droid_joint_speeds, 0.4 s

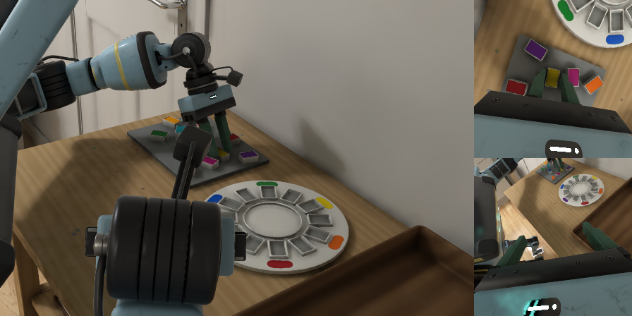R joints 105 56 -16 122 -57 91 -3, 388 -204 1088, 14 79 -60, 98 -19 -2, 110. L joints 103 60 -49 86 -86 88 -38, 599 379 854, 23 -39 -89, -87 -50 -1, 29. Torso joints 262. Base. Camera 304 -690 1474, 26 83 -50, 96 -26 6

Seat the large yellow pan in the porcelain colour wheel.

[0.00, 0.00, 0.00, 0.00, 0.00, 0.00, 0.00, 0.00, 0.01, -0.01, 0.00, -0.02, 0.00, 0.02, 0.00, 0.84, 0.000, 0.000, 0.000, 0.000]
